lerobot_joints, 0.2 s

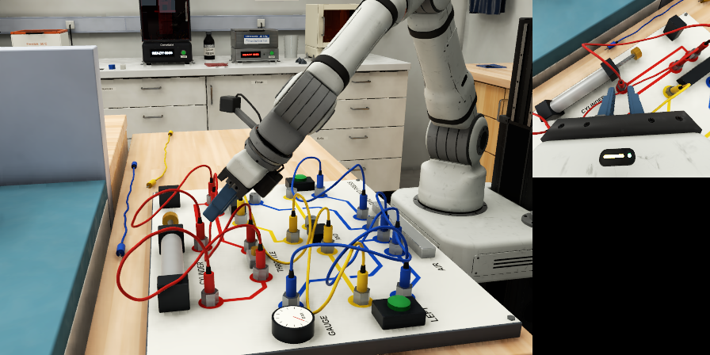R joints -39 32 90 -47 53 98, 631 290 94, 54 -32 -78, -51 -86 -1, 22. Torso joints 393. Base. Camera 701 1074 402, -18 -93 -31, -98 19 0
{"j1.pos": -38.7, "j2.pos": 32.0, "j3.pos": 90.2, "j4.pos": -47.4, "j5.pos": 52.9, "j6.pos": 97.9, "grip.pos": 20, "t1.pos": 393.3, "forward.pos": 0.0, "left.pos": 0.0, "turn_left.pos": 0.0}

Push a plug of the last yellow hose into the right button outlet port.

{"j1.pos": -38.8, "j2.pos": 28.7, "j3.pos": 87.1, "j4.pos": -41.3, "j5.pos": 56.9, "j6.pos": 93.3, "grip.pos": 20, "t1.pos": 393.3, "forward.pos": 0.2, "left.pos": 0.0, "turn_left.pos": 0.0}
